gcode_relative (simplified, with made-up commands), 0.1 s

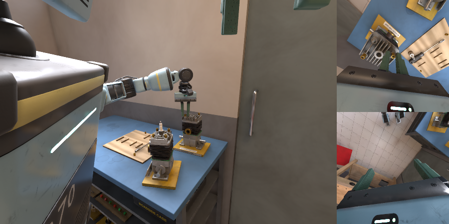R 358 -75 533, 0 0 -100, 0 100 0, 110. L 434 573 213, -1 1 -100, -98 20 1, 17. Base. Camera 236 -255 489, 12 95 -30, 99 -14 -4

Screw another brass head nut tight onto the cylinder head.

T2 G91 G1 X0.0 Y0.0 Z0.0 A0.1 B0.1 C11.7 S17.3
